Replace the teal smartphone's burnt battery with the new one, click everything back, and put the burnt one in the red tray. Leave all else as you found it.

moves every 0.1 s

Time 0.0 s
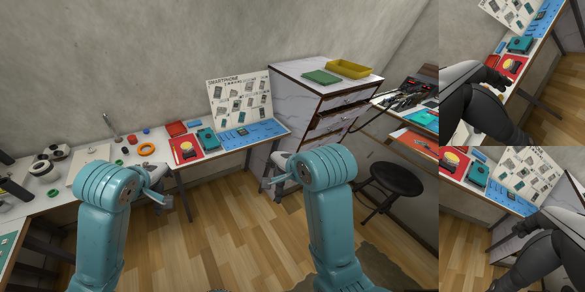C543 R537604321500600500502500600096t515488623i521606624m504606625e560611259 L458607314500600500498500400096t515512623i521394624m504394625e433614252

hold
Rm500498500
Ri498500500m500481499
Ri496500500m500456485
Ri495500500m501444462
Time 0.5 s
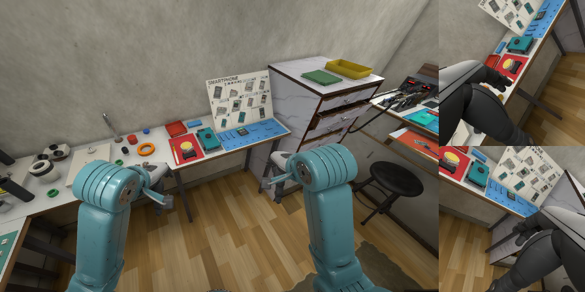C543 R537604321500600500502500600087t515488623i518605624m504573618e560611259 L458607314500600500498500400096t515512623i521394624m504394625e433614252

Rm502458456
Ri498500500m502481468
hold
Rm501498493
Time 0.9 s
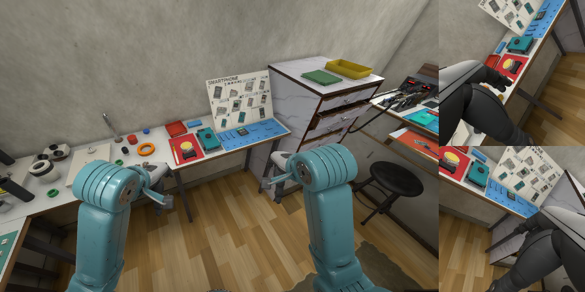C543 R537604321500600500502500600072t515488623i516605624m506543579e560611259 L458607314500600500498500400096t515512623i521394624m504394625e433614252

Rm500500495
Lt507496501i500497499m500499500
Lt537473501i501491496m500491499
Lt558443487i503475486m500478495
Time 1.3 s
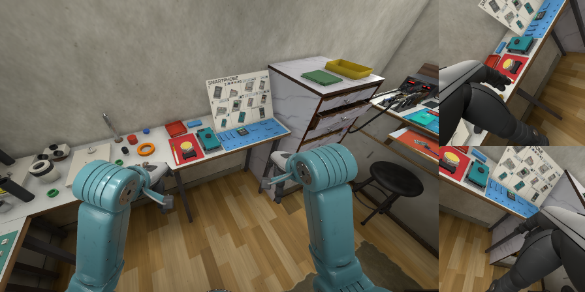C543 R537604321500600500502500600072t515488623i516605624m506544574e560611259 L458607314500600500498500400095t538499625i522390622m504388625e433614252

Lt551418467i505470479m500461483
Lt511411453i505470475m500464479
Lt486437463i503484484
Li501494494m500491491
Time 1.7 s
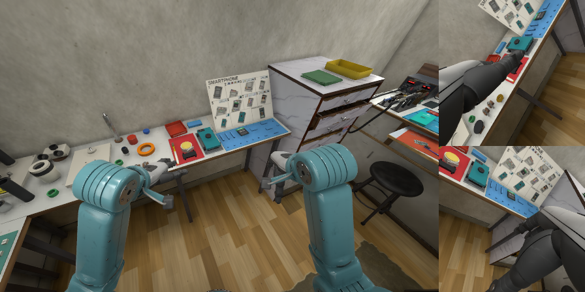C543 R537604321500600500502500600072t515488623i516605624m506544574e560611259 L458607314500600500498500400035t567405579i526360602m504349605e433614252

Lt487489495i501498497m500499499
Lt493502505i501507506m500530519
Lt490510513i502518514m501585516
Lt483517516i503520514m501607475
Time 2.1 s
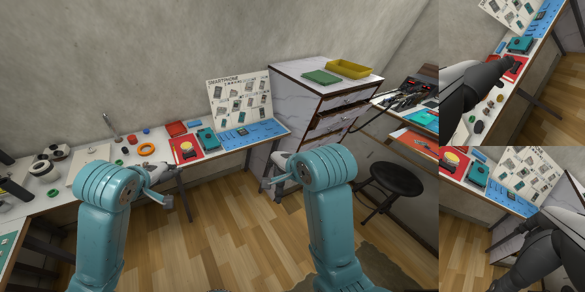C543 R537604321500600500502500600072t515488623i516605624m506544574e560611259 L458607314500600500498500400000t553406586i528375614m505406626e433614252

Lt478516511i502519510m501578445
Lt482512505i501510504
Lt491507502i500505501
Lt497503500i500504501m500500493
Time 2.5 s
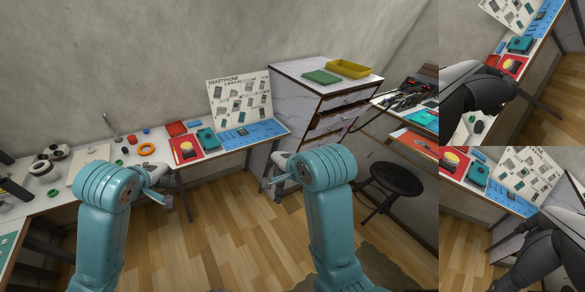C543 R537604321500600500502500600072t515488623i516605624m506544574e560611259 L458607314500600500498500400000t533420594i528393624m505461569e433614252

Lt499501499i500498498m500499494
R501504497501495501500t500506501i499494501e512502493 L499503501500506500500t500501500i501496497e488499499
R503511492503488501500t500511501i499489501e532504482 L497509502500515500500t500501500i501495497e468497497
R505518487505481502500t500512501i500489501e548503471 L495513503500521500500i501496497e455494496
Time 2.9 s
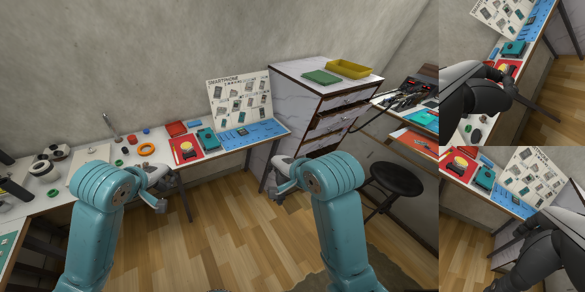C543 R538607319499600503490497599060t515496624i515597625m506544574e566612255 L457609315500600500483500401000t533422595i528394624m505460564e426614252

R506523484505476503500t500511499i500488495e548502460 L495514504500524500500i500496497e460493494
R506524482505474504500t500511494i500487488 L496515506500525500500i500496497
R506524482506474504500t500513486i501486483 L496515507500525499500i500496497
R506524483506474504500t500511484i501489487 L497515508500525499500i501496497
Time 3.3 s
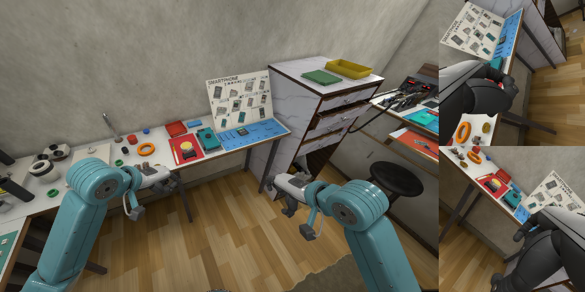C543 R540617312492599509454488588035t516512616i516579611m506544574e585612237 L456616317500600500449500414000t533422595i528394624m505460564e412611250

R506525483506474504500t501509488i501497494 L498515509500525500500i501496497
R506525483506474504500t500504494i500497499 L499515511500525500500i501496497
R506524483506474503500t500503498 L501515511500525500500i500496497
R506522484505477503500t500500499i500497499 L502515512500525500500i500496497
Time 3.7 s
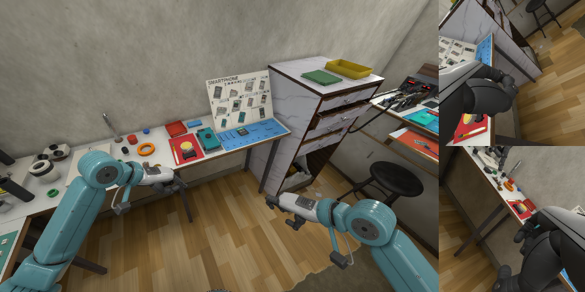C543 R542628305483598513426478563027t516518607i516575608m506544574e599604224 L456622322500600500421500439000t533422595i528394624m505460564e406607253

R505519486505481503500t500504499i501495498m500500498 L503515512500525500500i500496497
R503512491503487502500t500501500i500500499m500499500 L504515513500525499500i501496497
R501505496501494501500t500501500m500500501 L505514513500525499500i501496497e506494522
Rm500500501 L506514513500525500500i501496497
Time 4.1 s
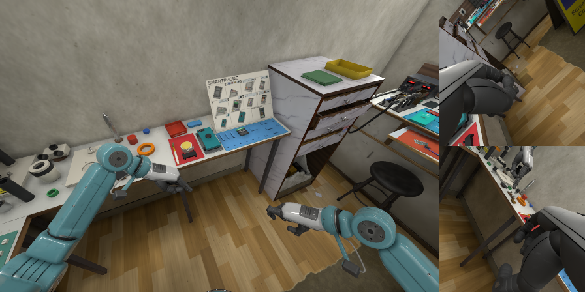C543 R543632302478597514418474550024t516519607i517574607m506543574e605600221 L457628327500600499404500472000t533422595i528394624m505460564e406604262

Ri500501501 L509515513500525500500
L509514513501523500500i500496497
L509513511501521500500i500496497
L507509507500515500500i500496497
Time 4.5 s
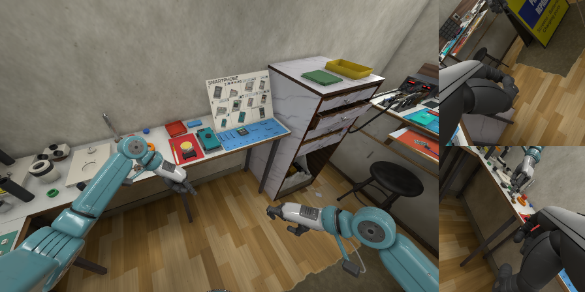C543 R543632302478597513418474550025t516519606i517574608m506543574e605600221 L461634332500600500400500505000t533422595i528394624m505460564e410600272

L503504503i501496497
Li501496497
L500500500501500500500i501496497
hold
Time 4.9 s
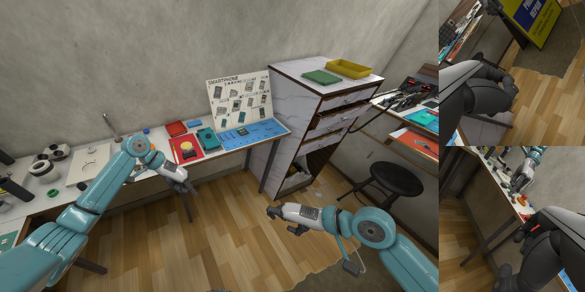C543 R543632302478597513418474550025t516519606i517574608m506543574e605600221 L462635333500600500400500508000t533422595i528394624m505460564e412599274

hold
B502499501
B509497505
B518494511
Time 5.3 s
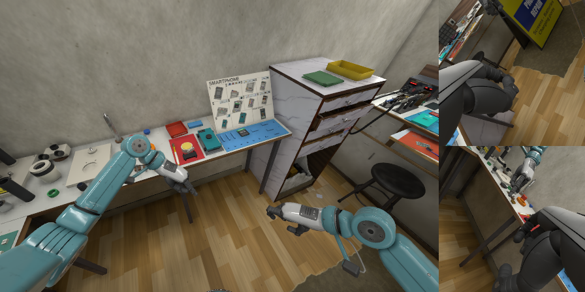C543 R543632302478597514418474550025t516519606i517574608m506543574e605600221 L462635333500600501400500508000t533422595i528394624m505460564e412599274

B527491516
B535488521
B542486525
B548484528
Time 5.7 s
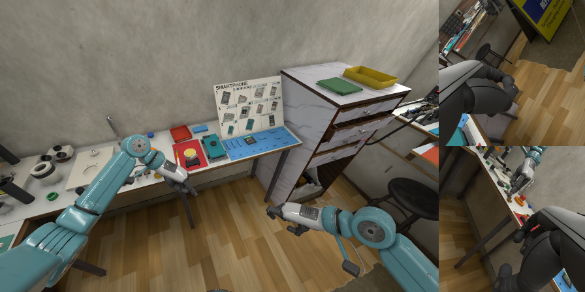C543 R543632302478597514418474550025t516519606i517574608m506543574e604600218 L462635333500600500400500508000t533422595i528394624m505460564e411599273

B553483532
B558481535
B562480536
B564480537
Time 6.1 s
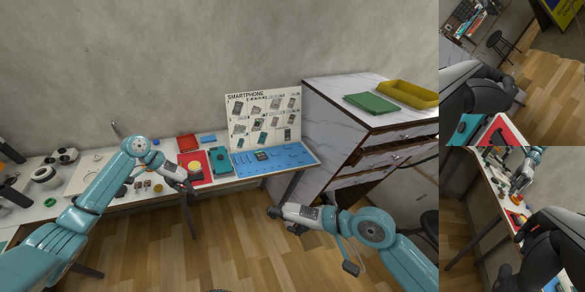C543 R543632302478597513418474550025t516519606i517574608m506543574e604600216 L462635333500600500400500508000t533422595i528394624m505460564e411599272

B564480538
B563480538
B561480537
B559481535
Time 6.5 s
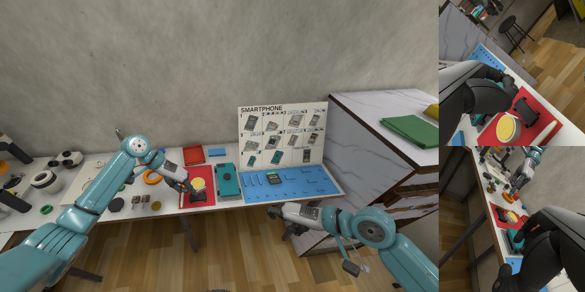C543 R543632302478597513418474550025t516519606i517574608m506543574e604600217 L462635333500600500400500508000t533422595i528394624m505460564e411599272

R500500500 B555483533
B550484530
B543486526
B536488522
